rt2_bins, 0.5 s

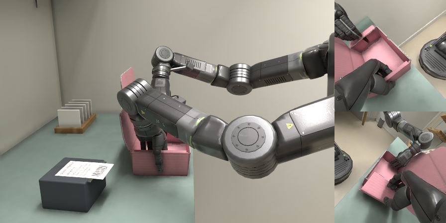R 583 -190 893, 1 3 -100, -8 100 3, 29, tips 15 25 124, 22 70 125, 4 70 126, -12 68 122, -27 70 109. L 552 44 825, -15 25 -96, 4 97 25, 4, tips 16 -39 123, 23 -59 125, 4 -58 124, -13 -55 122, -28 -57 109. Base. Camera 416 780 1200, 15 -95 -28, -99 -15 -1

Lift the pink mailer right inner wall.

0 128 126 131 128 128 128 179 128 130 129 127 126 128 128 127 127 128 128 128 128 128 128 128 128 128 128 128 128 253 128 128 128 128 128 128 128 128 128 128 128 128 128 128 128 128 128 128
